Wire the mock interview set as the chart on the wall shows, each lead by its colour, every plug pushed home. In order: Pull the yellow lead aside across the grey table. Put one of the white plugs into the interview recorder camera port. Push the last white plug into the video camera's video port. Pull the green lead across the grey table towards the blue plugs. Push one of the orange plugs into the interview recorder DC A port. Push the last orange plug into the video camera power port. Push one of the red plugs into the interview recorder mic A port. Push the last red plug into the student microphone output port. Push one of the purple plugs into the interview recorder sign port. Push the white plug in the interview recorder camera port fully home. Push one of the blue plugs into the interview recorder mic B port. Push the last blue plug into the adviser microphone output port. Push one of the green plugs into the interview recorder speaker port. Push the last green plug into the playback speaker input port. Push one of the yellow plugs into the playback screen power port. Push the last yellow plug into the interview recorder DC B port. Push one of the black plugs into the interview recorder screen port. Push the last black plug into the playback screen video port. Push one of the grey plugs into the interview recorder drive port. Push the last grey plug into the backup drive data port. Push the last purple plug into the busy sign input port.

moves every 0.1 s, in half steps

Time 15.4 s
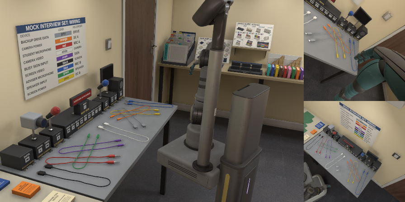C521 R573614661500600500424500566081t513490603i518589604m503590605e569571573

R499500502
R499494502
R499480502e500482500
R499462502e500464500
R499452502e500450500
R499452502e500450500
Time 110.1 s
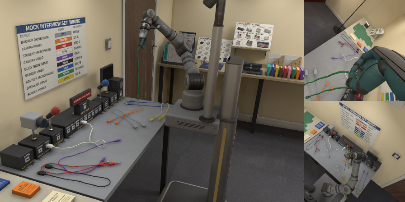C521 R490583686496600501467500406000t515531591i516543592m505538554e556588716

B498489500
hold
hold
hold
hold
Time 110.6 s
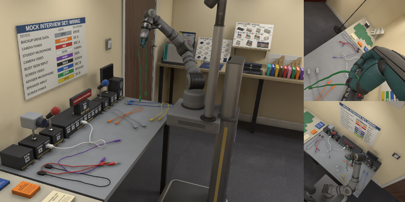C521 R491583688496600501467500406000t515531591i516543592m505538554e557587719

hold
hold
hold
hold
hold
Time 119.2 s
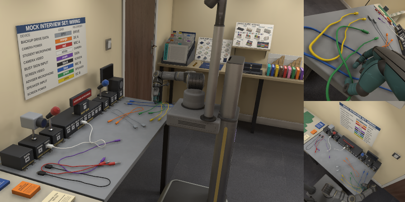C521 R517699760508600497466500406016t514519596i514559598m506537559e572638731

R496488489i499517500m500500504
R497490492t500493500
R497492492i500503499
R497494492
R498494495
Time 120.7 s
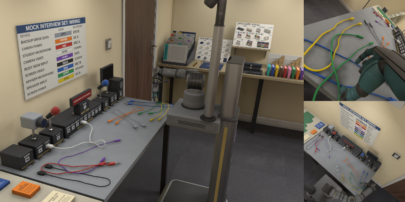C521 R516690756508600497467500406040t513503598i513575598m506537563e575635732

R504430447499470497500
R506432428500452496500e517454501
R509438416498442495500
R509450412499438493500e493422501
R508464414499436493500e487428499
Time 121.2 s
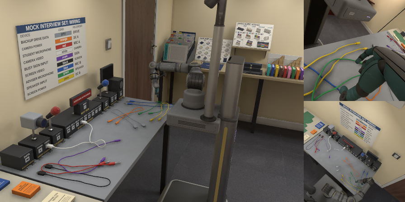C521 R518676740512599502506501400040t513503598i513575598m506537563e578625732

R504476418499436493500e473428497
R498484422499434493500e465448495
R489490427501434494500e450448493
R484494429501436494500e445456491
R475498429502436495500e431456487
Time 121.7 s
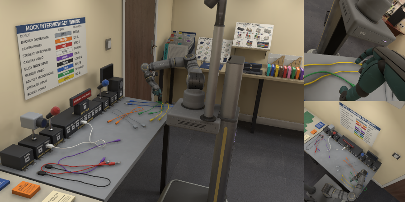C521 R516674723514599509554500416040t513503598i513575598m506537563e570611731

R470500431502436495500e426466484
R460498434504436495500e419470479
R454496437504436495500e413468469
R446492440503436497500e407460458
R440490444503436497500e408462450
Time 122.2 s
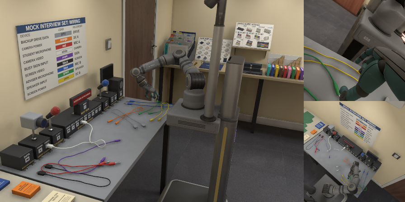C521 R506673709510598519588500453040t513503598i513575598m506537563e551603725

R436486447505440498500e413468445
R434484453505444498500e421470438
R436482458504450500500e431472438
R441484465504456500500e443476441
R451484467502466501500e456478447
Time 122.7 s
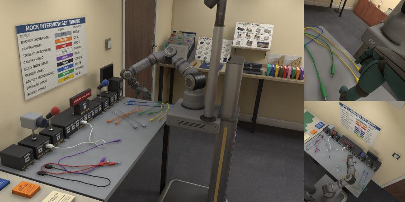C521 R493670699503597525599499490040t513503598i513575598m506537563e533596712

R461486469502476501500
R477488479
hold
hold
hold
hold
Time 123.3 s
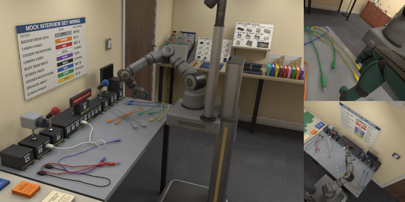C521 R488668695500597526600500500040t513503598i513575598m506537563e529594706

hold
hold
R501500503
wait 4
B501505500
B503513500
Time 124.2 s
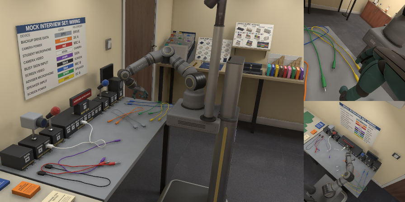C521 R488668695500597526600500500040t513503598i513575598m506537563e529594706

B505524500
B507533500
B510542499
B512550499
B513557500
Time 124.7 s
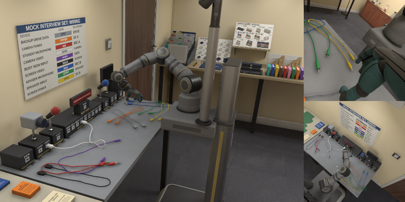C521 R478668680500597526600500500040t513503598i513575598m506537563e519594690

B513562500
B515566499
B516569499
B516570499
B515570499
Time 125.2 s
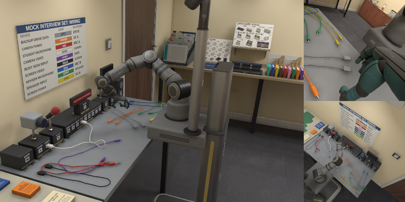C521 R459668650500597526600500500040t513503598i513575598m506537563e500594661

B515568500
B514565500
B514560499
B512554499
B510546500
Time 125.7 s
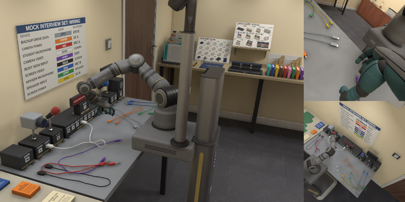C521 R441668622500597526600500499040t513503598i513575598m506537563e482594633

B508538500
B507529500
B505519500
B502509500
hold
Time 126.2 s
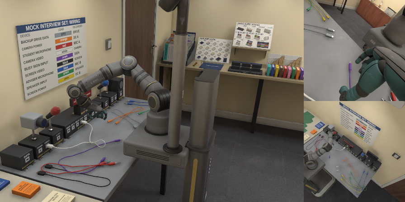C521 R433668610500597526600500499040t513503598i513575598m506537563e475594622

hold
hold
hold
R504502515500492500500t500504495i500495495
R508504532502482501500t500510493i500490493
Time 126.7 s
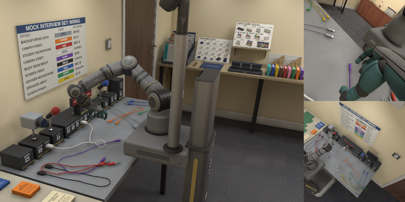C521 R434668611500597526600500500039t513504597i513574597m506537563e475594622

R511504553504468500500t500512494i500489495
R512506565506458501500t501510497i501490498
R515506575506446501500i501495500
R514506581507440503500i501494499
R511506584507436503500
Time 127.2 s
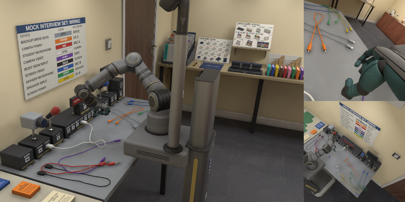C521 R436669624492596528596500529020t514517591i514561592m506537563e482589624

R508504585507436503500e556472517
R504504583506436505500t500501499e561472515
R503502580508436506500t500502499e567472513
R502502578507436508500t500503500
R503502576506436507500t500501500i500498500
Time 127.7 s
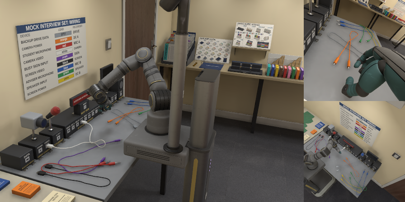C521 R437671644473593524566500575015t514520590i514558591m506537563e496583627

R502502573505436509500t500506499i501493498m500500498
R503502571503436508500t500501500i500499500m499500500
R504502570503434508500t501506498i501495498m500500498e574486501
R504502568502434510500t500499500i499504501m500500501e574494505
R505502562502436510500e572500506
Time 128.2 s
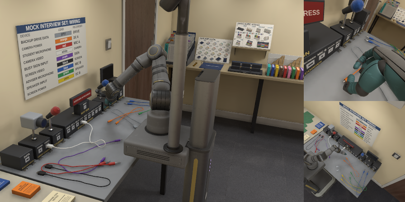C521 R437671660459591508520500598008t515524589i515553590m505536561e512579628

R507502558500436511500e567508508
R509506552498436510500t500499501i500501501e563516511
R513506550498436510500e559522516
R516510542498436510500
R518512539498436510500
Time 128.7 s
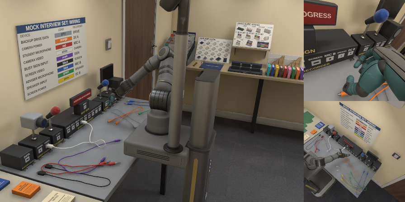C521 R439673670455588486470500595012t514522591i514557592m505536562e525582630

R521518536496436509500
R525522533494438508500
R527528528495442506500
R527534523495448506500
R523540521496460505500
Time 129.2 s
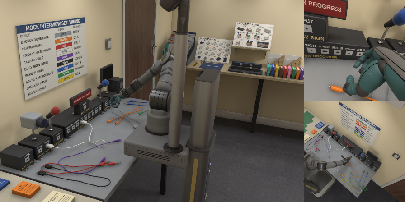C521 R444677676461585465432500574012t514522591i514557592m505536563e528591636

R518544519497472503500
R510546516497484501500
R504540511
R501528507
hold
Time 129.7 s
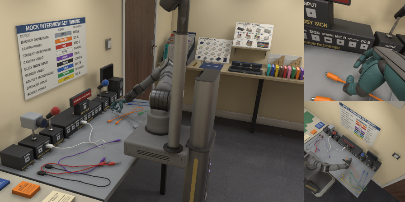C521 R448687679467583456421500561012t514522591i514557592m505536563e527601642

hold
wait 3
R498498499
R497498497
hold
hold
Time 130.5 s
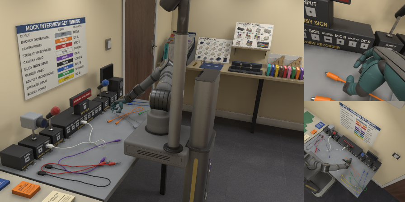C521 R447687679467584456421500561012t514522591i514557592m505536563e527601642

hold
R489506486
R477516472
R471532463
R472544465
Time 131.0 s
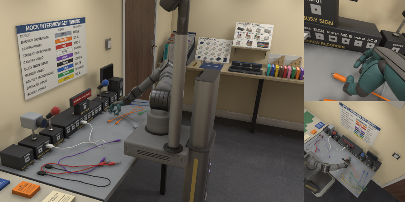C521 R444690675467584456421500561012t514522591i514557592m505536563e527602642

R479550473
R486550483503500499500
R494542493
R497532497
R500518500500502500500
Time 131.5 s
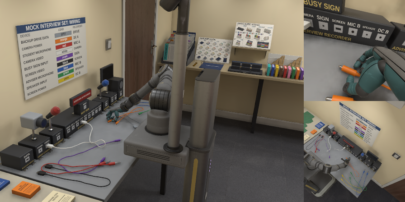C521 R442700672467584457421500561012t514522591i514557592m505536563e526609645

hold
hold
hold
R498500499t500503500i500497500
Rt500505500i500495500
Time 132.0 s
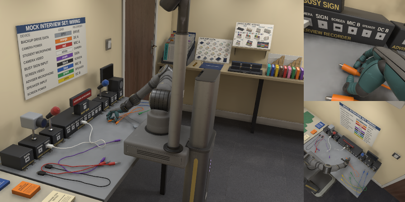C521 R442701672466584457421500562010t515523591i515555592m505536562e527610645

hold
Ri501495500
Ri501495500
Rt500501500i501495500
Ri500499500
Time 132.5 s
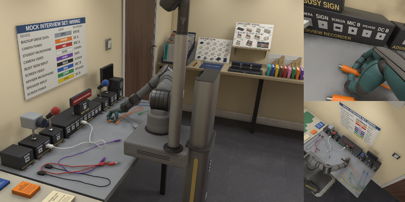C521 R441701672466584457421500562004t515527591i516549592m505536562e527610645

Rt500504497i501494496m500500499
Rt501511493i502489492m500500497
Rt502513492i503487491
Rt501509496i501492496m500500497
R500498500t501506498i501493498m500500497
